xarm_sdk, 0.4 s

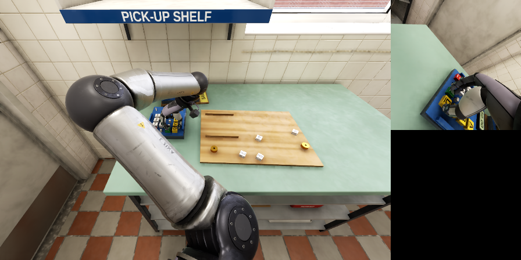R 332 -437 52, -2 -1 -100, 94 33 -2, 32, tips 13 17 105, 20 61 106, 5 62 106, -9 34 55. Base. Head -67 45. Camera 81 -75 457, 28 -66 -70, -92 -39 0
arm.set_servo_cartesian([332.3, -437.2, 51.5, -178.9, 0.3, 109.1])
arm.set_gripper_position(334)
arm.move_thumb(12.8, 17.2, 104.6)
arm.move_index(20.2, 61.0, 106.1)
arm.move_middle(5.5, 62.0, 105.8)
arm.move_ring(-8.7, 33.6, 55.0)
base.move(0.0, 0.0, 0.0)
head.move(-66.9, 44.6)

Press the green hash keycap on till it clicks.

arm.set_servo_cartesian([331.1, -434.4, 64.8, -177.5, -0.1, 99.8])
arm.set_gripper_position(352)
arm.move_thumb(13.1, 17.2, 104.6)
arm.move_index(20.2, 64.0, 106.1)
arm.move_middle(5.6, 63.6, 107.0)
arm.move_ring(-8.8, 33.6, 55.1)
